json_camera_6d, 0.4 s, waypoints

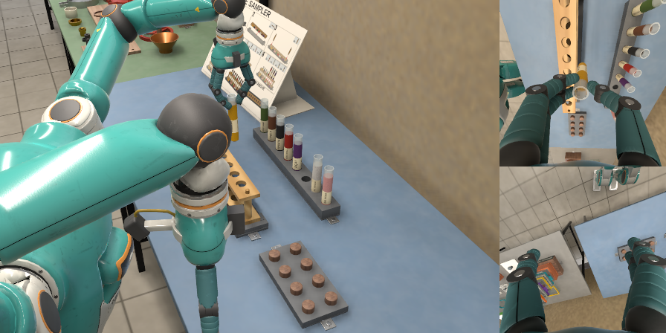R -50 156 662, 1 81 59, -11 -58 81, 126, tips 0 -75 146, 12 74 147, -12 74 147. L -40 -157 1288, 2 81 58, 92 -24 31, 12, tips 0 15 145, 12 -13 146, -12 -15 146. Base. Camera 856, -1 -81 -58
{"right": {"position": [-0.050, 0.156, 0.662], "rotation": [-0.994, 0.074, -0.080, -0.108, -0.581, 0.807], "gripper": 0.126, "thumb": [0.000, -0.075, 0.146], "index": [0.012, 0.074, 0.147], "middle": [-0.012, 0.074, 0.147]}, "left": {"position": [-0.040, -0.157, 1.288], "rotation": [-0.392, -0.527, 0.754, 0.920, -0.244, 0.308], "gripper": 0.012, "thumb": [0.000, 0.015, 0.145], "index": [0.012, -0.013, 0.146], "middle": [-0.012, -0.015, 0.146]}, "base": [0.000, 0.000, 0.000]}

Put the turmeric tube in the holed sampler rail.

{"right": {"position": [-0.050, 0.156, 0.662], "rotation": [-0.994, 0.075, -0.080, -0.108, -0.580, 0.807], "gripper": 0.126, "thumb": [0.000, -0.075, 0.146], "index": [0.012, 0.074, 0.147], "middle": [-0.012, 0.074, 0.147]}, "left": {"position": [-0.122, -0.224, 1.361], "rotation": [-0.392, -0.529, 0.753, 0.920, -0.237, 0.313], "gripper": 0.000, "thumb": [0.000, 0.003, 0.141], "index": [0.012, -0.004, 0.143], "middle": [-0.012, -0.005, 0.142]}, "base": [0.000, 0.000, 0.000]}
